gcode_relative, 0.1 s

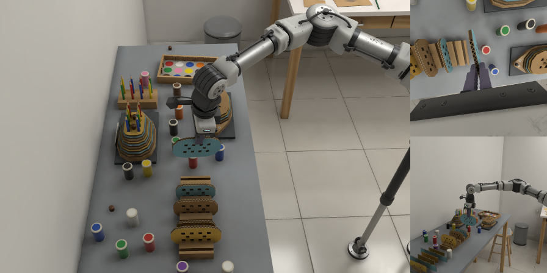R 874 -15 167, 12 -11 -99, 11 -99 12, 6. Base. Camera 889 809 1032, -3 -69 -72, -100 4 0

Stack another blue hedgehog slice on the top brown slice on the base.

G91 G1 X-3.8 Y-11.9 Z1.5 A-2.3 B-2.2 C2.6 S6.3
